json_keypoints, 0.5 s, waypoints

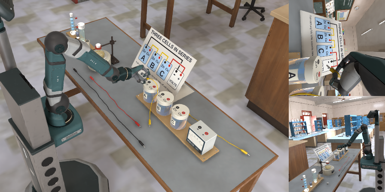R 554 -117 188, 54 -54 -65, 84 38 38, 0, tips 21 35 106, 19 55 108, 6 45 62. Base. Camera -342 -1067 1293, 49 54 -69, 77 -64 5
{"arm": {"points": [489.3, -52.9, 266.3, 545.2, -121.3, 184.4, 562.1, -113.6, 192.0], "thumb": [20.7, 35.2, 106.1], "index": [18.6, 55.4, 108.2], "middle": [6.4, 44.6, 62.4]}, "base": [0.0, 0.0, 0.000]}

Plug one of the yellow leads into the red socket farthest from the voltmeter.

{"arm": {"points": [515.4, -50.1, 219.8, 586.4, -141.8, 187.3, 601.5, -129.4, 191.4], "thumb": [21.7, 48.1, 98.0], "index": [21.3, 43.6, 101.4], "middle": [6.4, 44.6, 62.3]}}
